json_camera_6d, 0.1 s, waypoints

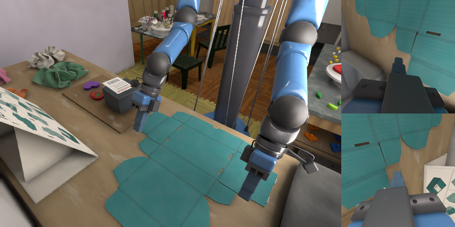R -111 48 669, -32 91 25, -53 4 -84, 0. L 187 201 487, -32 91 25, 53 -5 85, 0. Base. Camera 1286, 1 -77 -64
{"right": {"position": [-0.111, 0.048, 0.669], "rotation": [0.782, 0.404, -0.474, -0.535, 0.045, -0.844], "gripper": 0.000}, "left": {"position": [0.187, 0.201, 0.487], "rotation": [-0.786, -0.402, 0.470, 0.532, -0.051, 0.845], "gripper": 0.000}, "base": [0.000, 0.000, 0.000]}

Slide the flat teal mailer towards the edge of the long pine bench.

{"right": {"position": [-0.109, 0.051, 0.671], "rotation": [0.782, 0.404, -0.475, -0.534, 0.040, -0.844], "gripper": 0.000}, "left": {"position": [0.190, 0.204, 0.492], "rotation": [-0.790, -0.399, 0.466, 0.526, -0.050, 0.849], "gripper": 0.000}, "base": [0.000, 0.001, 0.000]}
